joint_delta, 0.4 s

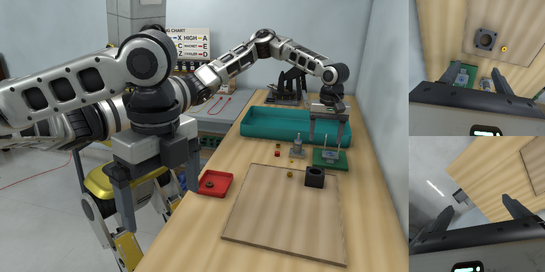R joints 125 44 -100 83 -67 107 -141, 462 -257 1099, 0 0 -100, 0 100 0, 110. L joints -34 123 23 90 118 -76 128, 438 421 952, 0 0 -100, -91 -41 0, 71. Torso joints 337. Base. Camera 758 -473 1369, -63 65 -42, 73 68 -3

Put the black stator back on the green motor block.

L415546516555494605584500
